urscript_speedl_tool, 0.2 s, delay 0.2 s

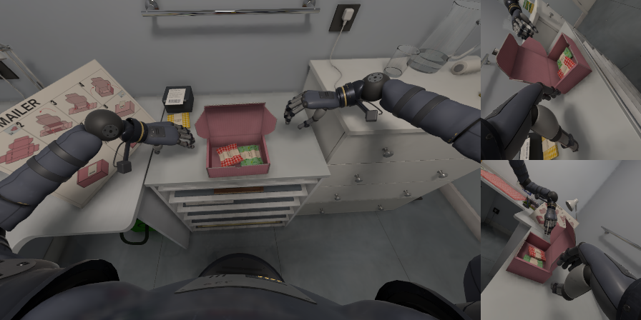R 181 411 437, -43 90 4, -90 -44 8, 35, tips 15 22 124, 21 72 126, 4 72 125, -13 72 121, -28 75 109. L -226 480 386, -8 93 35, -97 1 -26, 96, tips 15 12 123, 21 -104 125, 4 -106 125, -12 -107 122, -28 -105 102. Base. Camera 1354, 0 82 57, 100 0 0

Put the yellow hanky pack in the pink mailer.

speedl(in_tool([0.000, 0.000, 0.000, 0.00, 0.00, 0.00]), a=5) # right
rq_move(162) # right
set_thumb([0.000, 0.000, 0.000]) # right
set_index([0.000, 0.000, 0.000]) # right
set_middle([0.000, 0.000, 0.000]) # right
set_ring([0.000, 0.000, 0.000]) # right
set_little([0.000, 0.000, 0.000]) # right
speedl(in_tool([-0.195, 0.000, 0.108, 0.00, -0.03, -0.03]), a=5) # left
rq_move(0) # left
set_thumb([0.000, 0.000, 0.000]) # left
set_index([0.000, 0.000, 0.000]) # left
set_middle([0.000, 0.000, 0.000]) # left
set_ring([0.000, 0.000, 0.000]) # left
set_little([0.000, 0.000, 0.000]) # left
set_base([0.000, 0.000, 0.00])
